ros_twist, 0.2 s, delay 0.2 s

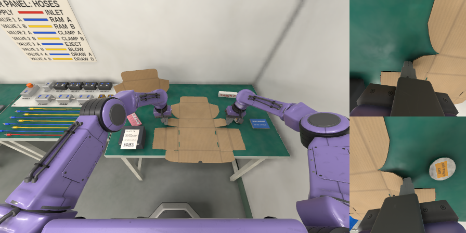R 609 -324 23, 0 15 -99, -1 -99 -15, 0. L 613 53 21, -1 -14 -99, -1 -99 14, 0. Base. Head 0 52. Camera 126 0 699, 62 0 -79, 0 -100 0

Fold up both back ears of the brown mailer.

right_twist: {linear: {x: 0.002, y: 0.103, z: 0.065}, angular: {x: 0.05, y: -0.14, z: -0.05}}
right_gripper: {position: 0.000}
left_twist: {linear: {x: -0.002, y: -0.107, z: 0.062}, angular: {x: -0.08, y: -0.15, z: 0.04}}
left_gripper: {position: 0.005}
cmd_vel: {linear: {x: 0.000, y: 0.000}, angular: {z: 0.00}}
head: {pan: 0.00, tilt: 0.00}
